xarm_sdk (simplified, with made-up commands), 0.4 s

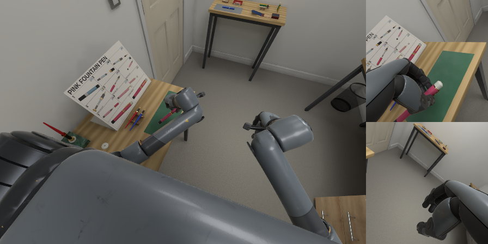R 448 -163 224, 0 0 -100, 100 -9 0, 32, tips 17 23 123, 26 71 125, 6 71 125, -13 40 67. L 503 207 121, -1 0 -100, -52 -85 1, 9, tips 17 -33 123, 25 -60 124, 6 -58 125, -14 -42 56. Base. Head 20 60. Camera 113 23 729, 47 17 -87, 34 -94 0
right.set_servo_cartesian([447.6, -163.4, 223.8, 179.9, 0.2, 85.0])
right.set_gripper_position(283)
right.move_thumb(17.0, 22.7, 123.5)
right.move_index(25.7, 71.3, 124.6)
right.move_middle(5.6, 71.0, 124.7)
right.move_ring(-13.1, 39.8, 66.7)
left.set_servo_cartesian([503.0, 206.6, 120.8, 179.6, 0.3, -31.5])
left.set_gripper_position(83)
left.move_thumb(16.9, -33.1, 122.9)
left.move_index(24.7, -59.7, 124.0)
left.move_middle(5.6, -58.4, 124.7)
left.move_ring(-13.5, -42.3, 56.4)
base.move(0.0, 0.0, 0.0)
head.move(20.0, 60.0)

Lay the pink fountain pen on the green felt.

right.set_servo_cartesian([447.8, -163.4, 223.7, 179.9, 0.2, 85.0])
right.set_gripper_position(281)
right.move_thumb(17.1, 22.8, 123.5)
right.move_index(26.1, 71.2, 124.6)
right.move_middle(5.6, 71.5, 124.8)
right.move_ring(-13.1, 39.8, 66.8)
left.set_servo_cartesian([552.0, 258.0, 77.7, 179.9, 1.0, -11.7])
left.set_gripper_position(0)
left.move_thumb(20.0, -61.0, 111.0)
left.move_index(23.7, -44.8, 118.0)
left.move_middle(5.6, -43.8, 117.0)
left.move_ring(-13.4, -42.4, 56.4)
head.move(19.9, 59.9)
